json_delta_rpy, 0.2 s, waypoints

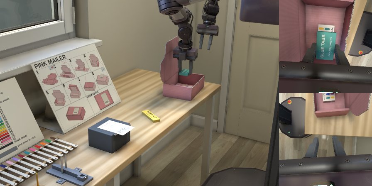R 403 -231 184, -5 42 -91, 99 12 0, 34. L 402 8 116, 2 -16 -99, -99 -11 0, 44. Base. Camera -362 1713 713, 48 -80 -36, -85 -52 1

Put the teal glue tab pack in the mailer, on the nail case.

{"right": {"position": {"x": -0.1, "y": 0.3, "z": 0.0}, "rotation": {"roll": -0.1, "pitch": 0.0, "yaw": 0.0}}, "left": {"position": {"x": -0.4, "y": 0.7, "z": -41.6}, "rotation": {"roll": -0.1, "pitch": 0.5, "yaw": -0.1}, "grip": 0.35}, "base": {"forward": -0.2, "left": 0.0, "turn_left": 0.0}}
